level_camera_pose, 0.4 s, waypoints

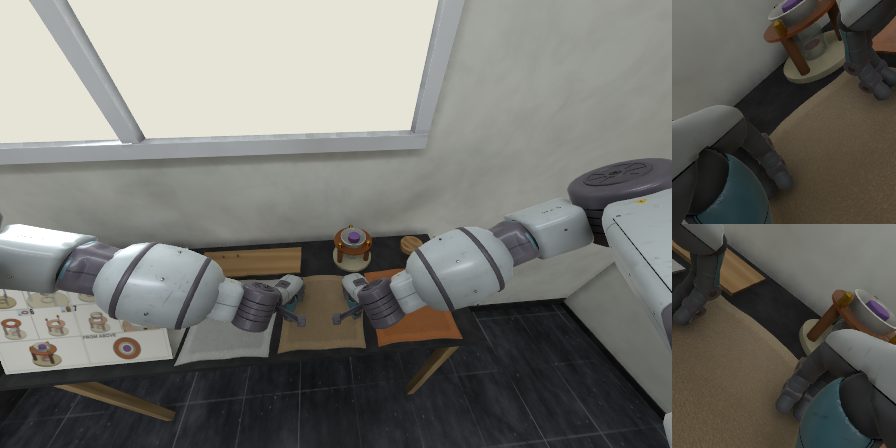R 52 671 361, 0 100 2, -22 -2 98, 43, tips 22 28 152, 29 89 154, 6 93 154. L -131 670 355, -1 100 2, -18 2 -98, 44, tips 20 -25 153, 30 -89 154, 5 -90 154. Base. Head -5 42. Camera 692, 0 67 74, 100 0 0
R513668340500600502478498598043t500500500i500500500m500500500 L467667339499600502482502402044t500500500i500500500m500500500 B500500500 E500500

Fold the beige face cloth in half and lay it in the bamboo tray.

R513668340500600502478498598019t501514498i500490498m500494499 L467668339499600503482503402023t502486498i500507499m500505499
